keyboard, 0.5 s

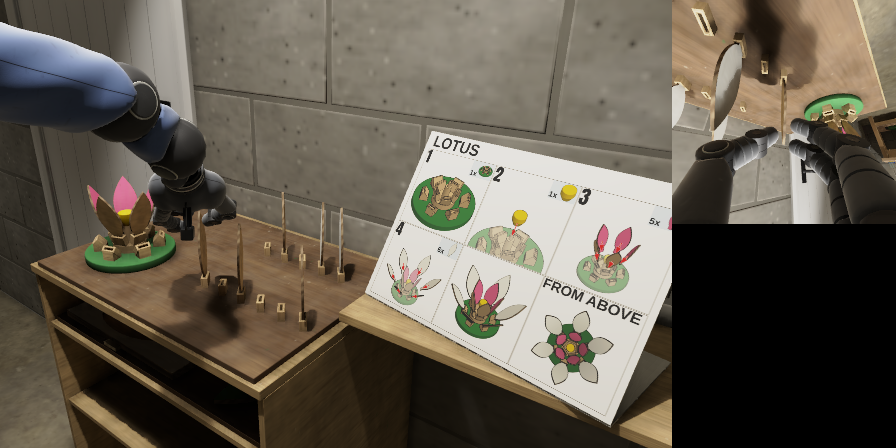R -237 350 874, -13 66 74, -99 -5 -12, 14, tips 0 -19 177, 15 18 178, -15 17 178. Base. Camera 511, 0 38 93, 100 -1 0

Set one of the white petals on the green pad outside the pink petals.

> a1 f5 w6
